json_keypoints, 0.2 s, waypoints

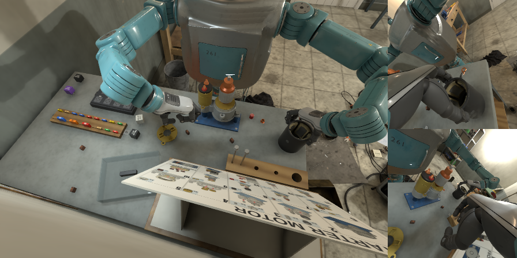R 558 -50 193, 0 1 -100, -40 92 0, 19, tips 17 23 107, 17 70 108, 6 44 74. L 435 328 94, 1 0 -100, 78 62 1, 81, tips 15 1 124, 24 -95 126, 6 -94 125. Base. Camera 847 83 668, -49 -16 -85, -26 97 -4
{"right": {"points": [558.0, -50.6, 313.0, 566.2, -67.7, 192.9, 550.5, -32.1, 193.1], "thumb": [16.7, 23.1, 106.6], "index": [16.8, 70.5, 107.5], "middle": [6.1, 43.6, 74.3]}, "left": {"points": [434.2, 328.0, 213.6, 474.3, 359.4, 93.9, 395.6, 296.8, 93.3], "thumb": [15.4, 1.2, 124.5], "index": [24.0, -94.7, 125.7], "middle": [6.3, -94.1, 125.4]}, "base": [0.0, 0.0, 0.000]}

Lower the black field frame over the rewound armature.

{"right": {"points": [558.3, -50.8, 313.1, 566.5, -68.0, 193.0, 550.7, -32.2, 193.1], "thumb": [16.7, 23.0, 106.6], "index": [16.5, 70.5, 107.4], "middle": [6.2, 43.6, 74.4]}, "left": {"points": [434.2, 328.0, 213.7, 466.4, 353.2, 93.9, 403.5, 303.1, 93.5], "thumb": [18.3, -47.6, 117.2], "index": [22.3, -70.6, 125.4], "middle": [6.1, -69.4, 122.0]}, "base": [0.1, 0.0, 0.000]}
